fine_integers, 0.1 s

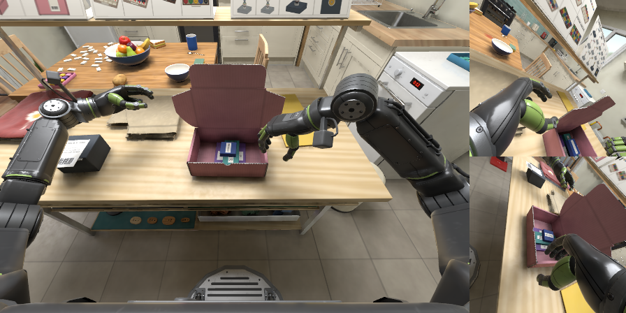R 422 -112 934, 1 0 -100, 52 85 1, 47, tips 15 16 124, 21 78 125, 4 78 125, -12 78 122, -27 81 109. L 601 283 984, -2 -98 -17, -100 2 0, 42, tips 15 -18 124, 24 -75 125, 6 -76 125, -10 -40 66, -22 -39 59. Base. Head 0 50. Camera 100 0 1302, 64 0 -77, 0 -100 0
42163,-11214,93407,8460,30148,94,4658,1514,1607,12450,2112,7765,12535,420,7764,12531,-1227,7811,12169,-2742,8051,10868,60089,28255,98420,13160,-13495,11119,4212,1520,-1816,12419,2387,-7505,12522,617,-7550,12513,-954,-3962,6636,-2155,-3920,5915,0,0,0,-5,8726

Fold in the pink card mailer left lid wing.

42228,-10111,93337,9248,29935,207,4666,1527,1574,12453,2108,7780,12459,418,7758,12535,-1230,7792,12166,-2723,8114,10879,60108,28042,97310,13163,-13497,11121,4215,1521,-1823,12420,2406,-7417,12515,618,-7554,12509,-1029,-3892,6641,-2140,-3917,5917,-5,16,-2,-10,8724
